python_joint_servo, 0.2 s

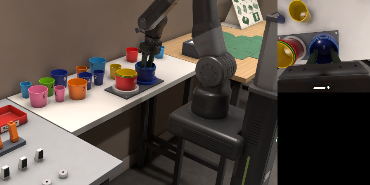R joints 1 25 114 0 32 -1, 432 -68 879, 15 0 -99, 1 -100 0, 41. Torso joints 414. Base. Camera -489 1200 1478, 54 -72 -42, -78 -62 6
arm.servo_j([0.009, 0.443, 1.985, 0.003, 0.559, -0.017])
arm.gripper.move(0.041)
torso.move(0.414)
base.move(0.000, 0.000, 0.000)

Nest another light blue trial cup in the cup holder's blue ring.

arm.servo_j([0.008, 0.405, 1.966, 0.002, 0.615, -0.016])
arm.gripper.move(0.039)
base.move(0.000, 0.000, -0.001)
